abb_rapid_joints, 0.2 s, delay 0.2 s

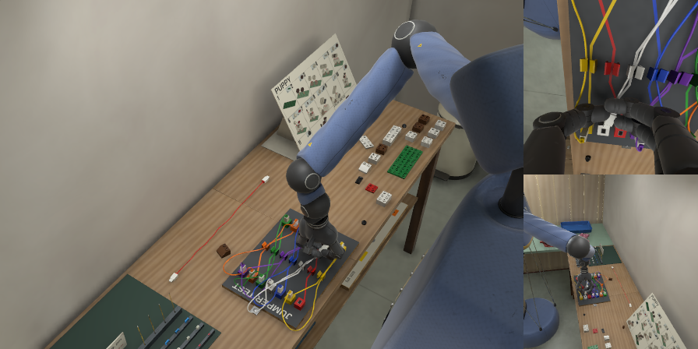R joints 86 38 -128 115 -66 -24 154, 569 -287 33, 3 -21 -98, 98 21 -2, 0, tips 0 -12 160, 15 0 155, -15 16 163. Torso joints 844. Base. Camera -81 654 1445, 49 -52 -69, -73 -68 -1
MoveAbsJ [85.6,38.2,-127.5,114.8,-66.0,-24.3,153.9], vmax, fine, tool0;
g_MoveTo 0.0;
Set_thumb [0.0,-12.0,160.4];
Set_index [15.2,0.3,155.3];
Set_middle [-15.2,16.0,163.2];
Set_torso [844.0];
Set_base [0.0,0.0,0.0];

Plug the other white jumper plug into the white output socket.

MoveAbsJ [81.8,52.4,-126.6,123.9,-44.8,-46.5,154.0], vmax, fine, tool0;
Set_thumb [0.0,8.5,145.0];
Set_index [15.2,-5.7,151.3];
Set_middle [-15.2,-10.0,149.2];
Set_base [0.1,0.1,0.1];
